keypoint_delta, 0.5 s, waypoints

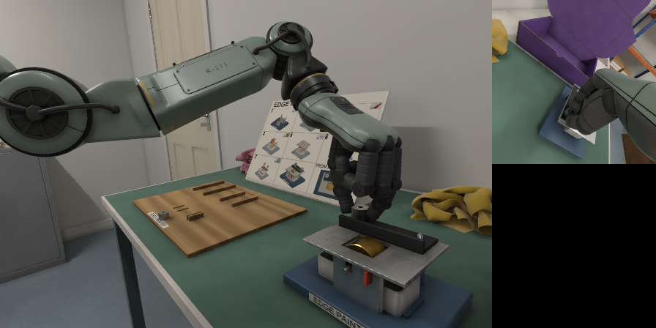R 154 149 377, -2 100 -1, 59 0 -81, 7, tips 17 38 149, 23 75 150, 8 54 84, -14 50 74. Camera 251, -1 20 98, 100 7 0

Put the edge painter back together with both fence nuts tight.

R500499501495500505504499493t501495500i500505500m500500500r500500500
